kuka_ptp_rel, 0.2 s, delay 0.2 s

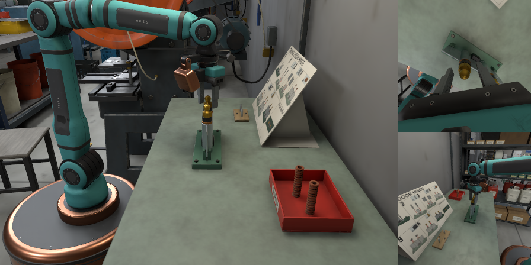R joints 15 -4 102 0 82 122, 595 -143 157, 0 0 -100, 69 -73 0, 55. Camera 609 -1116 498, -4 91 -42, 100 4 -2

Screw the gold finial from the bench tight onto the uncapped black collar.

PTP_REL {A1 -0.03, A2 0.18, A3 -4.14, A4 0.00, A5 3.96, A6 0.03}
